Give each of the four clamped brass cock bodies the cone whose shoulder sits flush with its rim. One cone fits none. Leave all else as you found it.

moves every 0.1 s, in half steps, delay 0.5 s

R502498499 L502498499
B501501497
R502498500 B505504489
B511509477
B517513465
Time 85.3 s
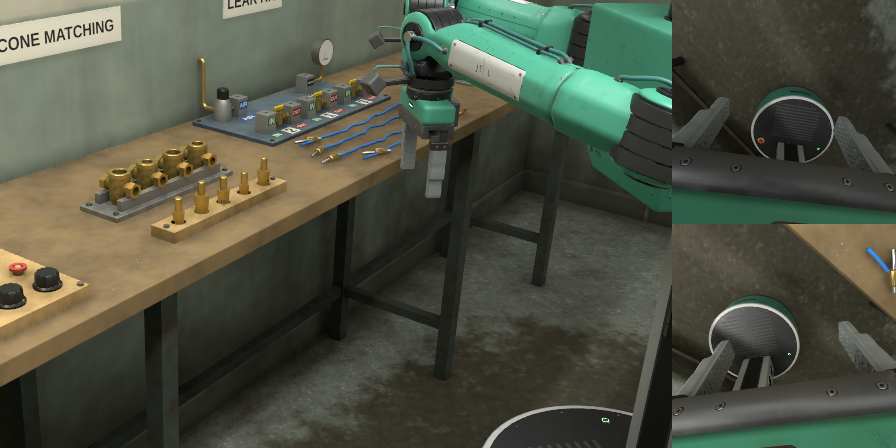C523 R548635687500600500478499598110e569592776 L539624574500600500478500598110e601581504

L499502498 B521517455
B526520446
B530522438
B533524430
B535526425
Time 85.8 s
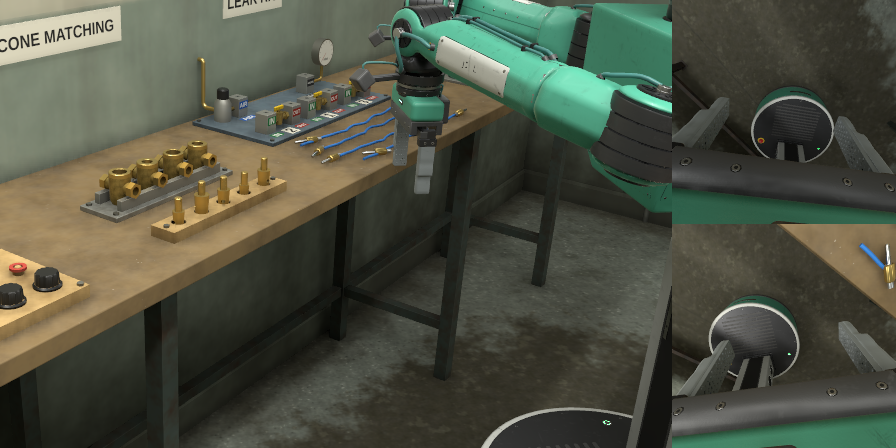C523 R548635690500600500484500599110e574592778 L532624578499600500484500599110e589581505

B538528421
B539528420
B539528419
B538527421
B536526425
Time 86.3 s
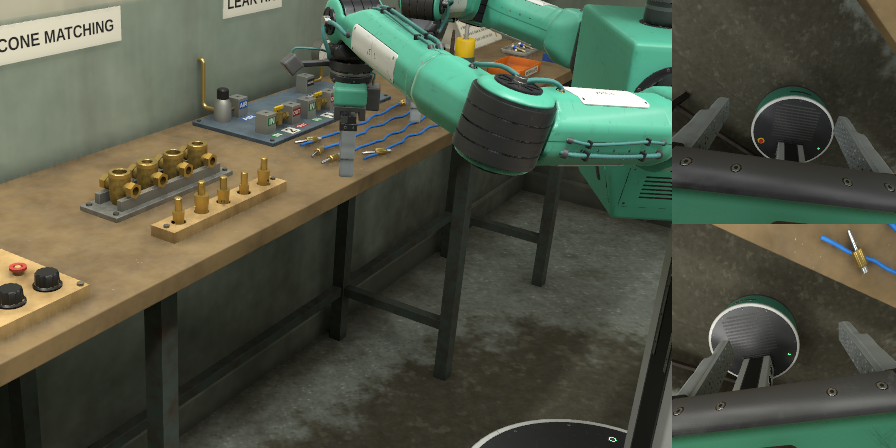C523 R548635702500600501507499600110e594592781 L506624597500600500507500600110e545581512

B533525430
B530523436
B526520445
B522516455
B517513464
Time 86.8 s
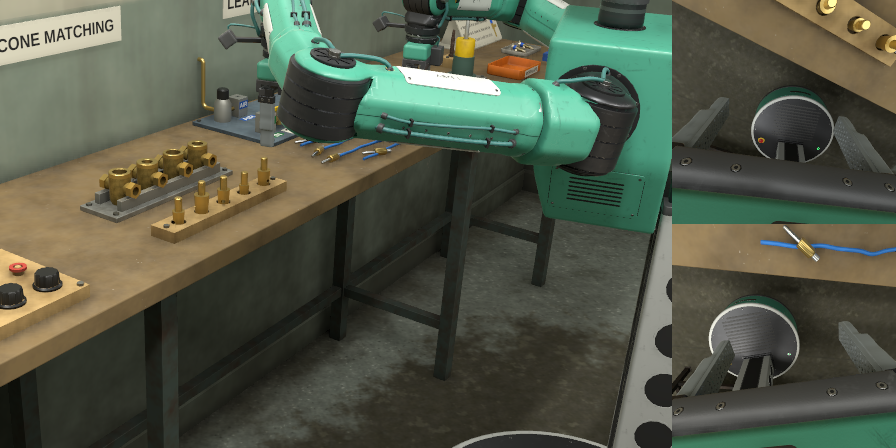C523 R552635718500600501538499593110e618592779 L480624631500600500538500593110e494581536

B511509475
B506505487
hold
hold
hold
